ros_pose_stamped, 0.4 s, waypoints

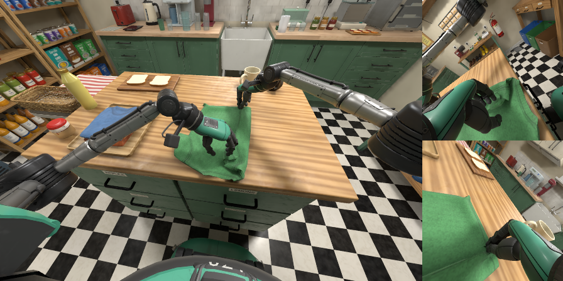R 682 -39 923, 4 3 -100, 79 61 5, 0, tips 17 45 125, 23 54 127, 8 49 126, -13 47 122, -28 49 109. L 398 28 939, 2 -13 -99, -14 98 -13, 32, tips 15 -23 124, 21 -70 125, 4 -70 125, -13 -71 122, -28 -73 109. Base. Head 9 43. Camera 129 13 1308, 64 11 -76, 15 -99 -2
right_pose: {position: {x: 0.6816, y: -0.0388, z: 0.9227}, orientation: {x: 0.439, y: 0.898, z: 0.022, w: 0.009}}
right_gripper: {position: 0.0000}
right_thumb: {thumb_x: 0.0172, thumb_y: 0.0451, thumb_z: 0.1249}
right_index: {index_x: 0.0226, index_y: 0.0536, index_z: 0.1267}
right_middle: {middle_x: 0.0076, middle_y: 0.0489, middle_z: 0.1259}
right_ring: {ring_x: -0.0127, ring_y: 0.0468, ring_z: 0.1217}
right_little: {little_x: -0.0275, little_y: 0.0488, little_z: 0.1087}
left_pose: {position: {x: 0.3979, y: 0.0282, z: 0.9391}, orientation: {x: -0.072, y: 0.995, z: -0.064, w: 0.006}}
left_gripper: {position: 0.0321}
left_thumb: {thumb_x: 0.0152, thumb_y: -0.0232, thumb_z: 0.1242}
left_index: {index_x: 0.0209, index_y: -0.0702, index_z: 0.1251}
left_middle: {middle_x: 0.0040, middle_y: -0.0704, middle_z: 0.1249}
left_ring: {ring_x: -0.0126, ring_y: -0.0708, ring_z: 0.1215}
left_little: {little_x: -0.0275, little_y: -0.0731, little_z: 0.1091}
base: {forward: 0.0000, left: 0.0000, turn_left: 0.000}
head: {pan: 0.150, tilt: 0.750}

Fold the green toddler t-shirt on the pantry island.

right_pose: {position: {x: 0.6816, y: -0.0389, z: 0.9226}, orientation: {x: 0.440, y: 0.898, z: 0.022, w: 0.009}}
right_thumb: {thumb_x: 0.0191, thumb_y: 0.0798, thumb_z: 0.1065}
right_index: {index_x: 0.0186, index_y: 0.0292, index_z: 0.1152}
right_middle: {middle_x: 0.0049, middle_y: 0.0379, middle_z: 0.1195}
right_ring: {ring_x: -0.0127, ring_y: 0.0473, ring_z: 0.1217}
left_pose: {position: {x: 0.3993, y: 0.0441, z: 0.9821}, orientation: {x: -0.072, y: 0.997, z: -0.011, w: 0.002}}
left_gripper: {position: 0.0320}
left_thumb: {thumb_x: 0.0152, thumb_y: -0.0233, thumb_z: 0.1242}
left_index: {index_x: 0.0210, index_y: -0.0701, index_z: 0.1251}
left_middle: {middle_x: 0.0040, middle_y: -0.0710, middle_z: 0.1250}
left_ring: {ring_x: -0.0123, ring_y: -0.0702, ring_z: 0.1222}
left_little: {little_x: -0.0277, little_y: -0.0737, little_z: 0.1092}
base: {forward: -0.0001, left: 0.0000, turn_left: 0.000}
